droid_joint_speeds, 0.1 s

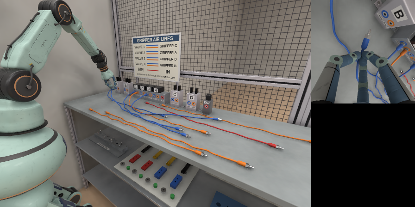R joints -23 29 97 -24 31 115, 555 199 97, 36 -2 -93, 26 -96 12, 0, tips 0 -14 147, 7 1 149, -3 2 148. Torso joints 286. Base. Camera -127 -748 366, 74 58 -34, 61 -79 -2

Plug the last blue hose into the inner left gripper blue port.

[-0.10, 0.28, -0.25, -0.56, -0.02, 1.37, 0.88, 0.000, 0.031, -0.015, -0.039, -0.019, -0.040, 0.042, -0.020, -0.041, 0.000, 0.000, 0.000, 0.00]
